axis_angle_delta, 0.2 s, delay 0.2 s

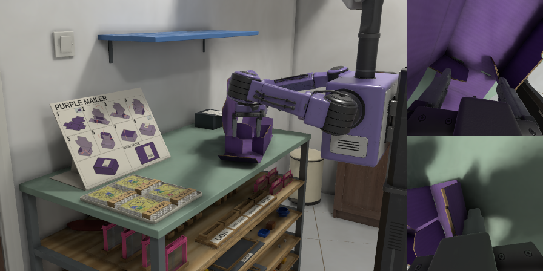R 584 -354 20, 6 44 -90, 24 -88 -42, 0. L 488 -53 87, 2 -1 -100, -84 -54 -1, 84. Base. Camera -224 1462 536, 50 -83 -27, -86 -52 0

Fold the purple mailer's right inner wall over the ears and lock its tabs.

right position: -0.4 2.2 4.4; rotation: 0.34 -0.83 -0.44 4.1; gripper: 2.0
left position: -0.1 -0.1 -1.2; rotation: 0.72 -0.69 0.12 1.1; gripper: 8.5
base: 0.0 0.0 0.0
